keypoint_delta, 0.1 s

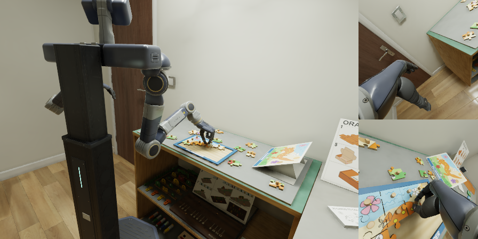R 180 471 999, 6 100 -1, 100 -6 -3, 1, tips 16 35 124, 17 56 125, 6 45 63, -10 42 56, -22 42 51. L -518 325 1365, 3 100 2, -76 4 -64, 96, tips 15 12 123, 21 -106 124, 4 -106 125, -13 -107 122, -28 -104 102. Base. Camera 518, 1 32 95, 100 -4 0

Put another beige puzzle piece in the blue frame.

R500505500505499499496500499t505517494i502484494m500500500r499501500l501499501 L500500500 B500500500
